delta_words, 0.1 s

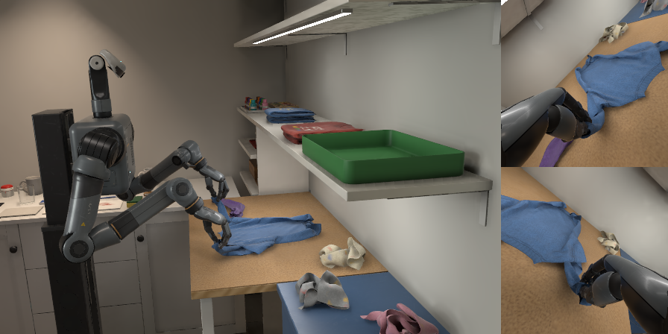R -139 570 1424, -1 100 1, 99 1 10, 0, tips 17 53 120, 25 67 124, 6 64 124, -14 63 121. L -164 527 1799, -1 100 1, -100 -1 8, 0, tips 13 -48 122, 24 -57 126, 6 -65 123, -13 -56 121. Base. Camera 1463, -1 22 98, 100 4 0

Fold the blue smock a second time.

R right 16 up 5 near 23 tipaway 0t503519489i499487496m500492497r500501500 L right 18 up 13 away 20 cw 1t508474486i498522490m500502499r500500500 B500500500
